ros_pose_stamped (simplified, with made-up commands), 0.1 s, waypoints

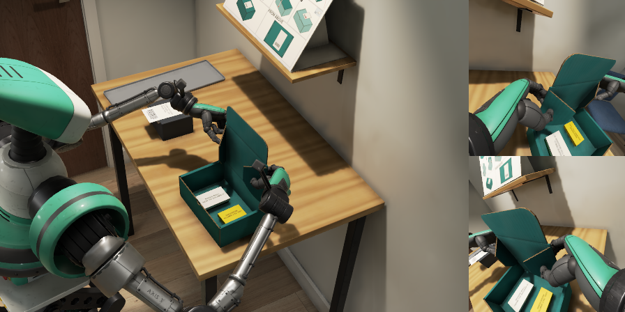R 563 -187 167, 1 82 -57, 100 2 5, 17, tips 14 35 121, 23 67 124, 6 67 123, -9 40 62, -21 39 56. L 592 -16 168, -23 -78 -58, -95 32 -5, 14, tips 16 -37 121, 22 -67 124, 6 -65 122, -10 -40 62, -21 -40 56. Base. Camera -249 -992 1255, 50 56 -66, 75 -66 2
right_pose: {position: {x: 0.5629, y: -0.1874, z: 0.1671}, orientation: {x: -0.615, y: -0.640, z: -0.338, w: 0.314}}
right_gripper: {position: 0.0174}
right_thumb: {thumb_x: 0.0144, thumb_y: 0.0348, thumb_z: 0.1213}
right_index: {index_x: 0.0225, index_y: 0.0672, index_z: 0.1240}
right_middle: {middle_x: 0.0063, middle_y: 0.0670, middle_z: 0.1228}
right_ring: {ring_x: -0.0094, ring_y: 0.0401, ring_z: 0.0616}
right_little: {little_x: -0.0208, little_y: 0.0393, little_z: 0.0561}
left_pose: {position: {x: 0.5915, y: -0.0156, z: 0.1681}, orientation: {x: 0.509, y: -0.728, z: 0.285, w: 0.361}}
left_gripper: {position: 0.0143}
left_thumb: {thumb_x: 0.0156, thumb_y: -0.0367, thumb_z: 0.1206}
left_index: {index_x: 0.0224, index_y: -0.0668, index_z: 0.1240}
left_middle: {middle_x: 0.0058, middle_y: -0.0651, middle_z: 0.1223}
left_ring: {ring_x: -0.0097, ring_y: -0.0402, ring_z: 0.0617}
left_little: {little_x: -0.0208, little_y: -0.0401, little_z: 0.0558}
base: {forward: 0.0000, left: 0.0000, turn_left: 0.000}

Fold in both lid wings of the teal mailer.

right_pose: {position: {x: 0.5698, y: -0.1741, z: 0.1680}, orientation: {x: -0.614, y: -0.640, z: -0.337, w: 0.315}}
right_gripper: {position: 0.0000}
right_thumb: {thumb_x: 0.0166, thumb_y: 0.0483, thumb_z: 0.1180}
right_index: {index_x: 0.0222, index_y: 0.0548, index_z: 0.1219}
right_middle: {middle_x: 0.0058, middle_y: 0.0580, middle_z: 0.1214}
right_ring: {ring_x: -0.0099, ring_y: 0.0406, ring_z: 0.0590}
right_little: {little_x: -0.0208, little_y: 0.0396, little_z: 0.0534}
left_pose: {position: {x: 0.5929, y: -0.0306, z: 0.1671}, orientation: {x: 0.511, y: -0.727, z: 0.284, w: 0.360}}
left_gripper: {position: 0.0000}
left_thumb: {thumb_x: 0.0164, thumb_y: -0.0528, thumb_z: 0.1160}
left_index: {index_x: 0.0220, index_y: -0.0528, index_z: 0.1212}
left_middle: {middle_x: 0.0058, middle_y: -0.0541, middle_z: 0.1205}
left_ring: {ring_x: -0.0096, ring_y: -0.0407, ring_z: 0.0575}
left_little: {little_x: -0.0210, little_y: -0.0406, little_z: 0.0531}
base: {forward: -0.0002, left: 0.0000, turn_left: 0.000}
